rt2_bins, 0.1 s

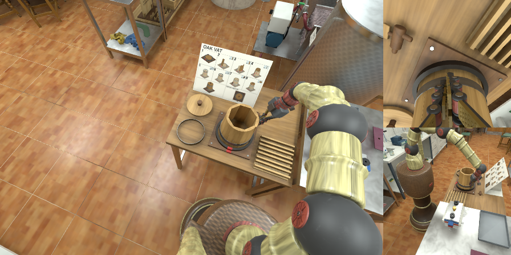R 617 157 889, -26 29 -92, -75 -67 0, 0. Base. Camera 32 226 1763, 37 23 -90, 53 -85 0

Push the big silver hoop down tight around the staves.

0 128 128 123 128 128 128 255 128 128 128
